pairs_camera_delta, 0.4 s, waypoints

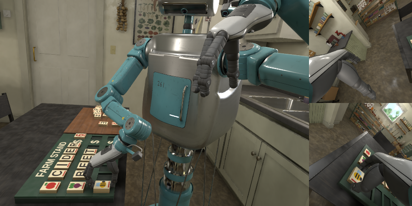R -172 263 641, -8 96 26, -99 -5 -13, 46, tips 16 15 124, 21 75 125, 4 76 125. L 113 -33 348, -9 96 27, 73 -12 68, 96, tips 15 12 123, 21 -106 124, 4 -106 125. Base. Camera 1234, 9 -96 -27

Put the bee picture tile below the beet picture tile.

R: position x=+0 y=+3 z=+1 rotation rx=-0.1 ry=+0.0 rz=+0.0 grip=+5 thumb thumb_x=+0 thumb_y=-3 thumb_z=+0 index index_x=+0 index_y=+3 index_z=+0 middle middle_x=+0 middle_y=+3 middle_z=+0 | base forward=+0 left=+0 turn_left=+0.0
